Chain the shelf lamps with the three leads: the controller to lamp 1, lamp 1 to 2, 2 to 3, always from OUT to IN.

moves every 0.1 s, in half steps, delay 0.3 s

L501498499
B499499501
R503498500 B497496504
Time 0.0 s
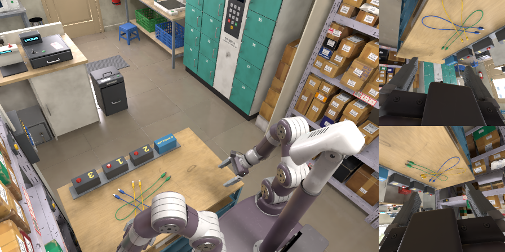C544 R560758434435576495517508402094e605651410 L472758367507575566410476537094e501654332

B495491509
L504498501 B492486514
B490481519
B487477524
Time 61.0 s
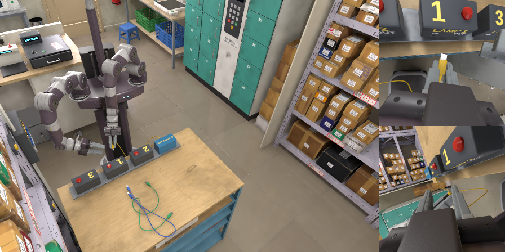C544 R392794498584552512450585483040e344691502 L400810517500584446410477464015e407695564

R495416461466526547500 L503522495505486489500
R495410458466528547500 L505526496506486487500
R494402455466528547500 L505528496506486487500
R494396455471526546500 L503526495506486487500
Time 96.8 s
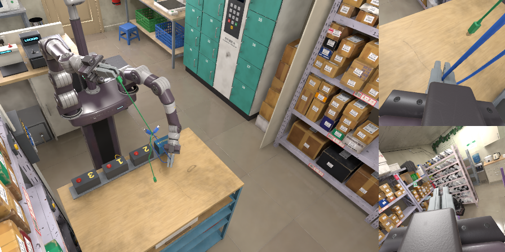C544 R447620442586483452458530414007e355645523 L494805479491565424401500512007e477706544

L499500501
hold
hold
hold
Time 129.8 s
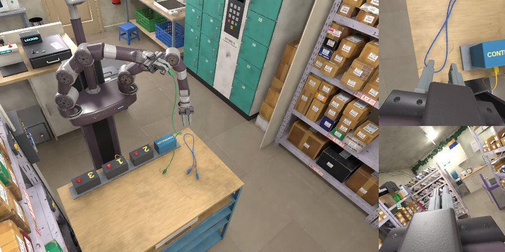C544 R488646490558474423434542437007e385657534 L520802567514587453405498468032e488686593

R443564461507500496500 L522450442501486501500
R436562457507498496500 L522452440501486501500
R426558452507500493500 L522456437500486500500
R419554448507500493500 L522460437500486497500
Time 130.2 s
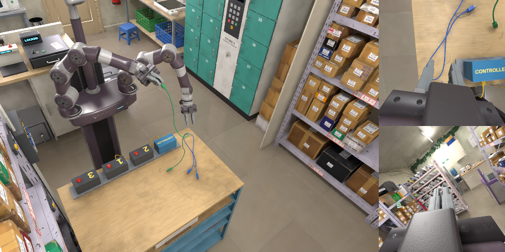C544 R478663482558477422437547439007e378656531 L526789555517588456409497459032e483678585

R416550445509500494500e463486488 L524460435500486497500e490494479
R416548442510500493500e471480487 L524460435500486497500e484492466
R416546442510502493500e478480485 L524462438499484496500e485494467
R413546442510502493500e483484486 L521466444499486496500e486496471
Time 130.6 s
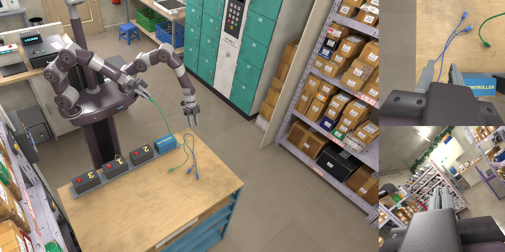C544 R464674473559478422440552440007e369654529 L531782543521588458413498451032e479674577

R412546441510502493500e482488484 L518472455499488496500e489496477
R413548442513502493500 L510478468497492497500
R413548442514504495500e488494481 L503486483497496497500e499502493
R413550442514504495500
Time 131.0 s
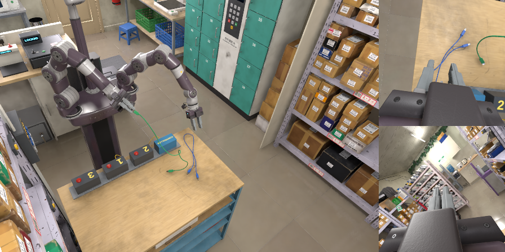C544 R447684461558481421442559443007e364651526 L536775531527587460418500443032e476673571

R413550442514504495500
R413550442517504495500e493500473 Le500502500
R415550443518504496500e493498467 Le500504500
R413550442518506496500 L499498501
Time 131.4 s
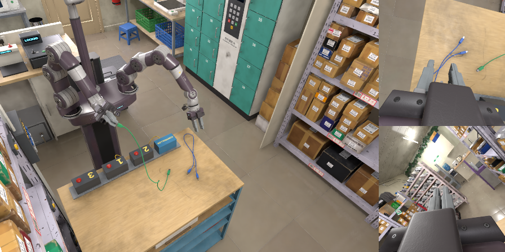C544 R430695449557487419444567450007e361651522 L537773527530587460420500440032e475673570

R413550442520506497500
R415552443520504497500
R416552445520504497500
R419550445520504497500
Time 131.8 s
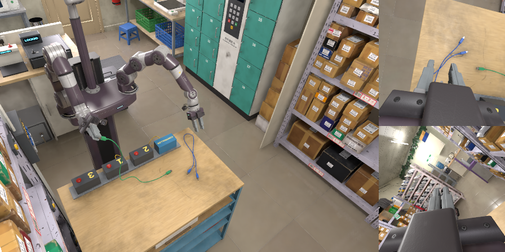C544 R412706437555496416445574461007e358651515 L537773527530587460420500440032e475673570

R430542454518502499500 L497498500
R444532465516502499500
R468518481
hold
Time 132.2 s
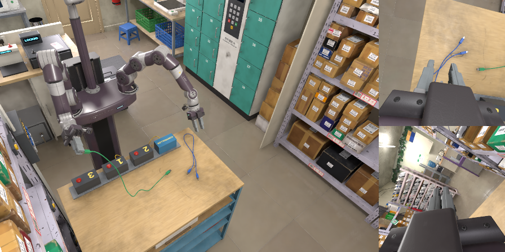C544 R394718424553508416446580474007e354654506 L537773527530587460420500440032e475673570

R499498501500500500500
hold
hold
hold
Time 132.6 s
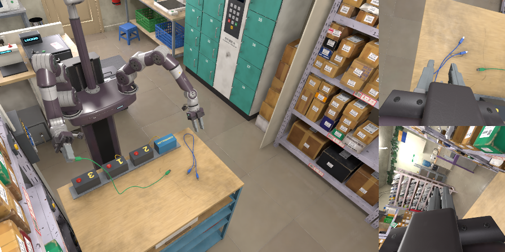C544 R390721421553512416446581477007e352654504 L537773527530587460420500440032e475673570

R497498503
hold
hold
R499498501
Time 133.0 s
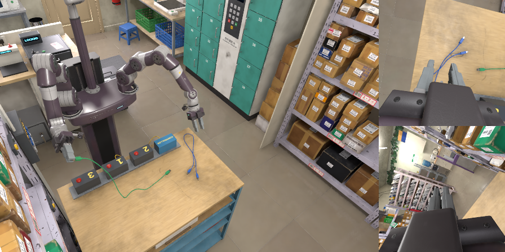C544 R390721421553512416446581477007e352654504 L537773527530587460420500440032e475673570

hold
hold
hold
hold
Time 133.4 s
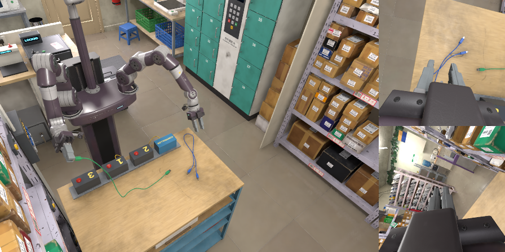C544 R390721422553512416446581477007e352654504 L537773527530587460420500440032e475673570

hold
hold
hold
hold
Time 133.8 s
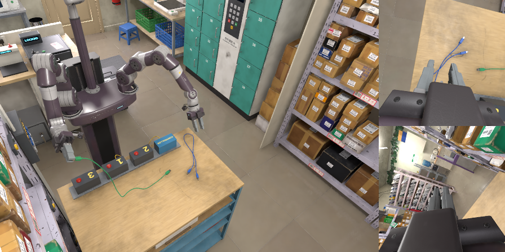C544 R390721422553512416446581477007e352654504 L537773527530587460420500440032e475673570

hold
hold
hold
hold
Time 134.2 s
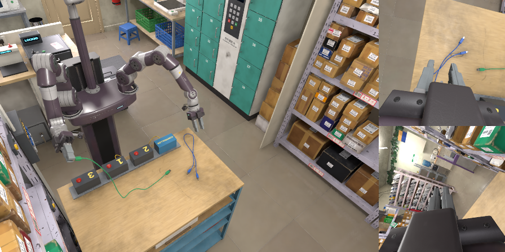C544 R390721422553512416446581477007e352654504 L537773527530587460420500440032e475673570

hold
hold
hold
hold
